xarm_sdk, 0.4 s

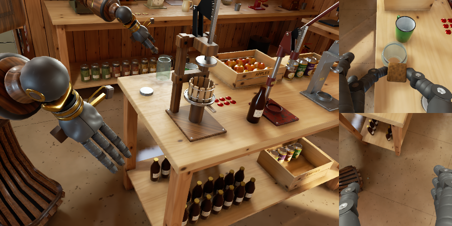R 693 -254 255, 15 40 -90, 93 -37 -1, 126, tips 0 -75 145, 23 74 147, 0 74 147, -23 74 147. L 517 582 177, 54 41 -74, 61 -79 0, 27, tips 0 25 145, 23 -77 145, 0 -19 147, -23 -78 145. Camera 963 -672 694, -21 80 -56, 94 31 10
right.set_servo_cartesian([692.7, -254.1, 255.1, -179.3, -25.5, 67.9])
right.set_gripper_position(850)
right.move_thumb(0.0, -75.3, 145.1)
right.move_index(23.0, 73.6, 146.7)
right.move_middle(0.0, 73.6, 146.7)
right.move_ring(-23.0, 73.6, 146.7)
left.set_servo_cartesian([516.6, 581.9, 176.6, -180.0, -42.7, 37.6])
left.set_gripper_position(179)
left.move_thumb(0.0, 25.4, 145.0)
left.move_index(23.0, -77.4, 144.7)
left.move_middle(0.0, -18.8, 146.5)
left.move_ring(-23.0, -77.5, 145.2)

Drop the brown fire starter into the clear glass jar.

right.set_servo_cartesian([693.4, -254.6, 254.8, -179.3, -25.5, 68.0])
left.set_servo_cartesian([552.1, 612.6, 166.4, -179.9, -42.6, 37.6])
left.set_gripper_position(81)
left.move_thumb(0.0, 14.1, 142.0)
left.move_index(23.0, -77.5, 144.6)
left.move_middle(0.0, -1.6, 140.4)
left.move_ring(-23.0, -77.4, 145.3)
